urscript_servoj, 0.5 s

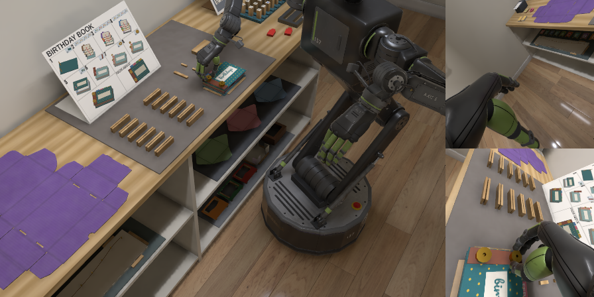R joints 102 87 -126 133 -144 53 -110, 379 -332 859, 1 -1 -100, 100 -5 1, 18, tips 15 30 124, 24 64 125, 6 64 125, -10 40 65, -21 39 59. L joints 92 88 -63 119 85 -83 31, 401 390 1099, 0 0 -100, -100 0 0, 96, tips 15 12 123, 21 -106 124, 4 -106 125, -13 -107 122, -28 -104 102. Torso joints 398. Base. Camera 1096 944 1990, -36 -59 -73, -85 53 -2
servoj([1.7732, 1.5166, -2.2048, 2.3240, -2.5179, 0.9249, -1.9279]) # right
rq_move(206) # right
set_thumb([0.015, 0.030, 0.124]) # right
set_index([0.024, 0.064, 0.125]) # right
set_middle([0.006, 0.064, 0.125]) # right
set_ring([-0.010, 0.040, 0.065]) # right
set_little([-0.021, 0.039, 0.059]) # right
servoj([1.6059, 1.5428, -1.1025, 2.0758, 1.4879, -1.4521, 0.5398]) # left
rq_move(0) # left
set_thumb([0.015, 0.012, 0.123]) # left
set_index([0.021, -0.106, 0.124]) # left
set_middle([0.004, -0.106, 0.125]) # left
set_ring([-0.013, -0.107, 0.122]) # left
set_little([-0.028, -0.104, 0.102]) # left
set_torso([0.398])
set_base([0.000, 0.000, 0.0000])

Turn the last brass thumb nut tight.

servoj([1.5942, 1.3400, -2.0372, 2.3595, -2.5665, 1.3431, -1.3591]) # right
rq_move(248) # right
set_thumb([0.016, 0.043, 0.120]) # right
set_index([0.023, 0.058, 0.124]) # right
set_middle([0.006, 0.058, 0.123]) # right
set_ring([-0.010, 0.040, 0.060]) # right
set_little([-0.020, 0.039, 0.055]) # right
servoj([1.6407, 1.5426, -1.1373, 2.0749, 1.4888, -1.4518, 0.5395]) # left
set_base([0.000, 0.000, 0.0003])
